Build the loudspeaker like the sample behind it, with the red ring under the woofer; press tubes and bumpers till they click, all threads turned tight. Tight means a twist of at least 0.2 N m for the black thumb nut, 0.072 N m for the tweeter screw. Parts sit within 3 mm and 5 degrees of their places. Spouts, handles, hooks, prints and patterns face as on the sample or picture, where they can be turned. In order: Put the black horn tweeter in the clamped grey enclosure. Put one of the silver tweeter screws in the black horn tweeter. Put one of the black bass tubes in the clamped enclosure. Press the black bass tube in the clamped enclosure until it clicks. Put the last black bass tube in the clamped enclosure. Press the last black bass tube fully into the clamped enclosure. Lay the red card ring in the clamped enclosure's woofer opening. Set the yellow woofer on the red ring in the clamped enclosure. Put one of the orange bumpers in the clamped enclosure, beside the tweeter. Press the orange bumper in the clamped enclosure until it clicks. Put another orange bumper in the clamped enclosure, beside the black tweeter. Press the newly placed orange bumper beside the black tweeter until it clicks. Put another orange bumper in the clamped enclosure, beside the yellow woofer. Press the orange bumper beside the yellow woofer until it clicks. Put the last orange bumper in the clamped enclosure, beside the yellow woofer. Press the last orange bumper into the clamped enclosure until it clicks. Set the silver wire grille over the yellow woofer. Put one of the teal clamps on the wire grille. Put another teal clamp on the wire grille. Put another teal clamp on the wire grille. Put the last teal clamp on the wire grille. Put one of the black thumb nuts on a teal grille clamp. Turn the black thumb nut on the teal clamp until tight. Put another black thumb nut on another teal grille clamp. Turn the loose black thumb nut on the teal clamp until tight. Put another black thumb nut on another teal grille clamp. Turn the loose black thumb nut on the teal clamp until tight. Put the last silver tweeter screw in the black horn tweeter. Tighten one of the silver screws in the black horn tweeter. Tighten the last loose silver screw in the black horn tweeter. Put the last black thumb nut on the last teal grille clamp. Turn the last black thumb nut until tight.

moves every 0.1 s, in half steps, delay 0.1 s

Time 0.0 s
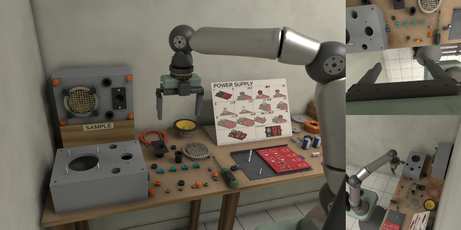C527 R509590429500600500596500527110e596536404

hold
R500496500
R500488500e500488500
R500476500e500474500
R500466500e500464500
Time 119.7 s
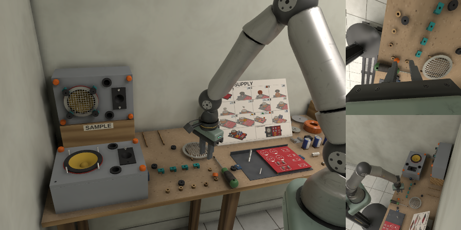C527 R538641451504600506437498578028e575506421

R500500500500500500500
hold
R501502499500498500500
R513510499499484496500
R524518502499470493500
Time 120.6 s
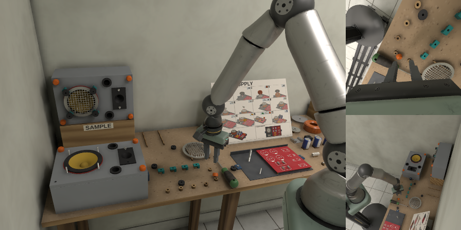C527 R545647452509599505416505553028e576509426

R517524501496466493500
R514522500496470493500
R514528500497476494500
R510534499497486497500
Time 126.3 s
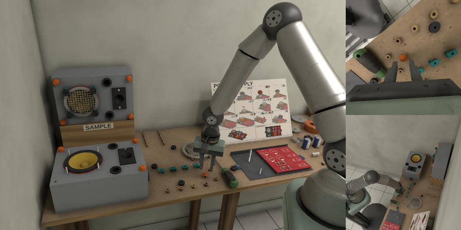C527 R540658453500600500403500524028e576518438

R500508500500490500500
R499512501500488500500
R499514501500486500500
R500516500500486500500
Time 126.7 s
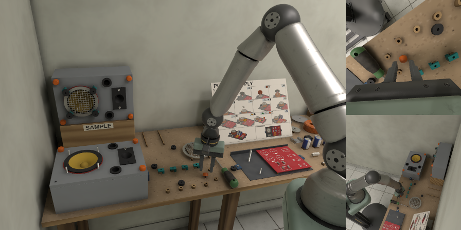C527 R540660453500600500401500517028e576519439

R500516500500486500500
R499516501500486500500
R499514501500486500500
R500510500500488500500
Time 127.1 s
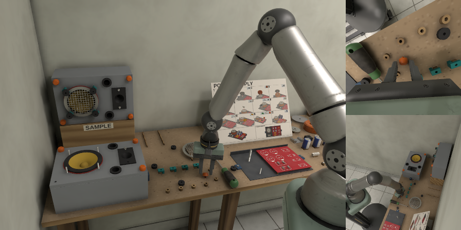C527 R540664453500600500400500506028e575522441

R499508499500492500500
R500506500500496500500
R500502500
hold
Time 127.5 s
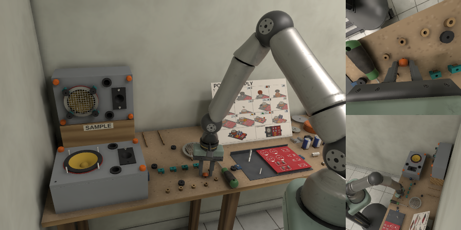C527 R540665453500600500400500501028e574524442

R500498500500500500471
R500500500
hold
hold
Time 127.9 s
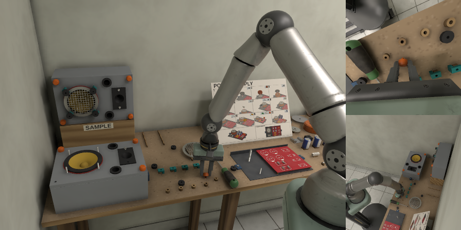C527 R540665453500600500400500501020e574524442

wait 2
R497484500
R493466498501500501500
R482444492508496503500
R462426486514494503500
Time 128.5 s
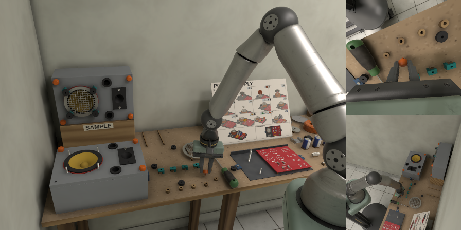C527 R538660453499600502400499500020e576521440

R441422475517494503500
R429430471517492503500
R419438469515492505500
R415444467514494503500
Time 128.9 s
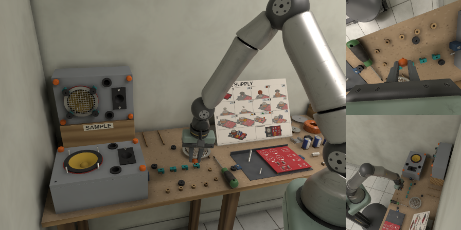C527 R522642446495599516400496494020e572508422

R411450466514496503500
R408454466514496503500
R408458466513494502500e470502471
R406462464513494502500
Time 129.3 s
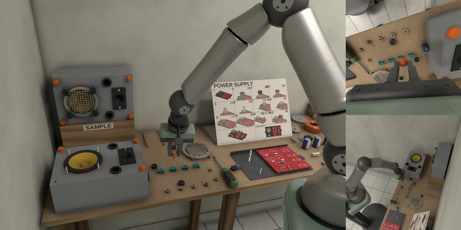C527 R502631439493596526401495489020e565507412

R405466463511496503500
R404468461511496503500
R402472463513496502500
R402474463513496502500
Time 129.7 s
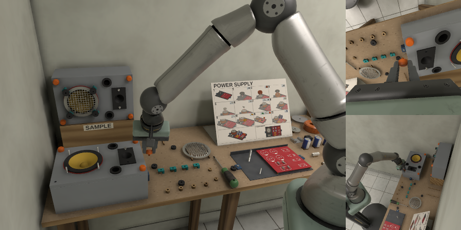C527 R483624431491594533401495486020e558509408

R401476461513494502500
R402480463513494502500
R401484461514496503500
R400486460514496503500
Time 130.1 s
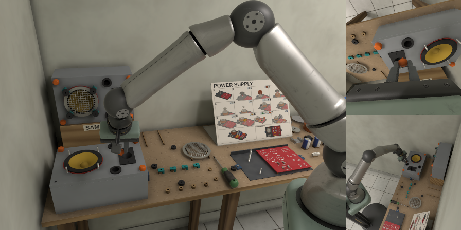C527 R458619422488590543402496482020e542519400

R401490461514494503500
R401498464514494503500
R399504462515494502500
R401512461518494502500
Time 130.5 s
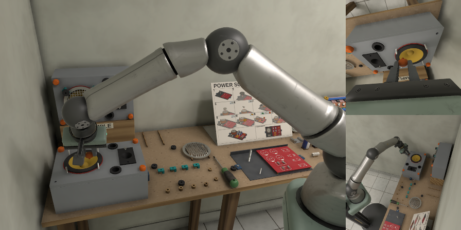C527 R438618414486585550402497478020e531530393

R406526464521494502500
R418538467521494502500
R441548478517494503500
R466550487511494503500
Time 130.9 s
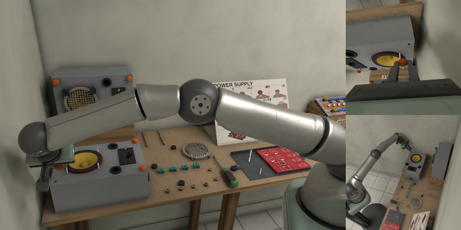C527 R418626406482576562404500473020e516560378

R485538498
R494526500503500500500
R499512501
hold
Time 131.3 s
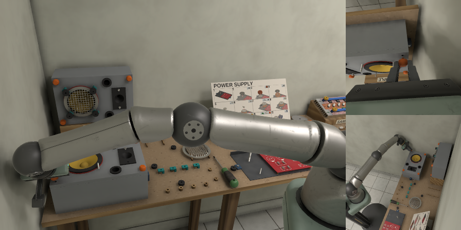C527 R416632406481574565404500472020e515567376

hold
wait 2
R500504500
R500508500500498500500
R497508500500490500500
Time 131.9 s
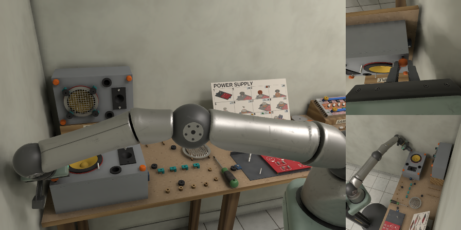C527 R416633406481574564404500472020e514568376

R497504500500482500500
R500502500500480500500
R500502500499480499500
R499502499499478499500
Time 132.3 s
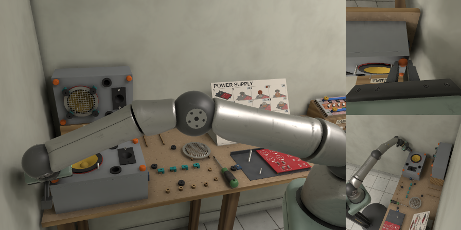C527 R416634406472574561409500458020e516559379

R499504499499480501500e509468522
R500504500499488501500
hold
hold
